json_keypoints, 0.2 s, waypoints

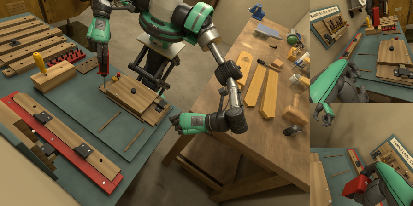R 512 9 1088, 4 1 -100, 80 59 4, 36, tips 14 21 124, 23 71 125, 5 73 126, -10 43 56, -22 41 51. L 504 403 990, -28 -23 -93, -57 82 -3, 12, tips 18 -28 107, 18 -66 108, 7 -44 74, -10 -40 66, -21 -39 59. Base. Camera 907 410 1515, -61 -20 -77, -54 82 21
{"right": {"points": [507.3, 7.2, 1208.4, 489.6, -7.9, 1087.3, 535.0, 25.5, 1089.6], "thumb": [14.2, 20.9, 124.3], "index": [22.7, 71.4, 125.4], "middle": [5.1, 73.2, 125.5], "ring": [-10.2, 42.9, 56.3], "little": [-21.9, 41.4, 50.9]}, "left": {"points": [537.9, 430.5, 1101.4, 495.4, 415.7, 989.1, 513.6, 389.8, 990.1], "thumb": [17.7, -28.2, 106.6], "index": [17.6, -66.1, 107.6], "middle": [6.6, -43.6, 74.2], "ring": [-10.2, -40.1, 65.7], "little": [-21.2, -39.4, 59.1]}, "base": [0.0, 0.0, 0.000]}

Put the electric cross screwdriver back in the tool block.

{"right": {"points": [515.4, -41.2, 1212.0, 502.1, -51.0, 1091.4, 537.7, -31.0, 1092.8], "thumb": [14.8, 49.9, 115.4], "index": [21.4, 57.0, 121.5], "middle": [5.1, 57.0, 120.3], "ring": [-10.6, 42.4, 55.9], "little": [-21.5, 41.4, 50.9]}, "left": {"points": [537.2, 430.4, 1101.2, 494.6, 415.8, 988.8, 513.0, 389.6, 989.8], "thumb": [17.7, -28.0, 107.2], "index": [17.6, -65.4, 108.4], "middle": [6.6, -43.7, 74.0], "ring": [-10.2, -40.0, 65.6], "little": [-21.6, -39.4, 58.4]}, "base": [0.0, 0.1, 0.000]}
